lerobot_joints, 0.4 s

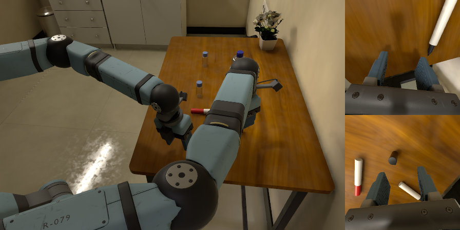R joints 90 20 -96 51 -92 80 -134, 824 -225 96, 12 -3 -99, -24 -97 0, 52. L joints 84 -4 -92 69 79 -78 97, 626 -158 65, 15 -10 -98, 37 -91 15, 52. Torso joints 140. Camera 346 -556 642, 40 60 -69, 80 -59 -5
{"right_j1.pos": 89.7, "right_j2.pos": 19.9, "right_j3.pos": -96.0, "right_j4.pos": 51.3, "right_j5.pos": -91.7, "right_j6.pos": 80.0, "right_j7.pos": -134.1, "right_grip.pos": 55, "left_j1.pos": 84.2, "left_j2.pos": -3.9, "left_j3.pos": -92.1, "left_j4.pos": 69.0, "left_j5.pos": 78.7, "left_j6.pos": -78.1, "left_j7.pos": 96.7, "left_grip.pos": 55, "t1.pos": 140.2}

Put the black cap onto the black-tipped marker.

{"right_j1.pos": 88.6, "right_j2.pos": 15.4, "right_j3.pos": -96.1, "right_j4.pos": 44.3, "right_j5.pos": -92.4, "right_j6.pos": 78.3, "right_j7.pos": -135.4, "right_grip.pos": 55, "left_j1.pos": 84.1, "left_j2.pos": -3.7, "left_j3.pos": -92.1, "left_j4.pos": 69.3, "left_j5.pos": 78.4, "left_j6.pos": -77.8, "left_j7.pos": 97.4, "left_grip.pos": 55, "t1.pos": 140.1}
